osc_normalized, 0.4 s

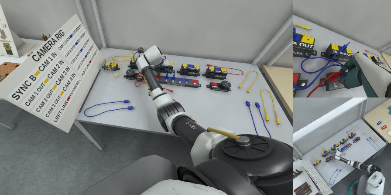R 594 -428 843, 1 -1 -100, 39 -92 2, 0, tips 13 37 124, 17 53 126, 6 45 62, -10 43 56, -22 42 51. Base. Head -29 50. Camera 87 -39 1403, 52 -31 -80, -48 -88 3

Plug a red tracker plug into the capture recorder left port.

[0.025, -0.010, 0.064, 0.000, 0.000, 0.000, 1.00, -0.004, -0.078, 0.021, -0.011, 0.092, 0.027, 0.000, -0.007, 0.032, 0.001, -0.002, 0.019, -0.002, -0.006, 0.007, 0.000, 0.000, 0.000, 0.000, 0.000]
